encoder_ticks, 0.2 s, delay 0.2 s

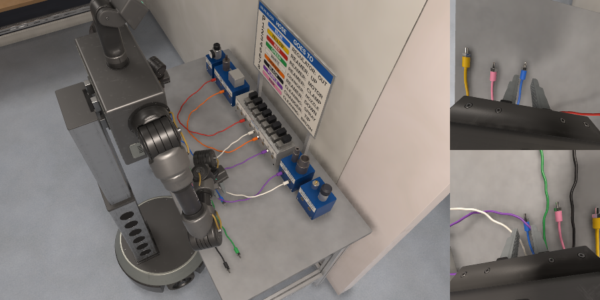R joints 4 34 -65 122 10 -105 144, 271 -230 64, 16 -30 -94, -99 -8 -14, 26. L joints -23 10 16 119 9 -94 67, 263 456 65, 4 26 -97, 100 -6 2, 26. Torso joints 937. Base. Camera -50 -907 1437, 26 51 -82, 89 -45 0
2099,2436,1307,3437,2156,850,3683,26,1788,2157,2234,3398,2151,982,2808,26,937,0,0,2048

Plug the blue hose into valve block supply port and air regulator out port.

2097,2434,1308,3436,2158,847,3686,25,1788,2158,2235,3393,2152,986,2809,26,937,0,0,2048
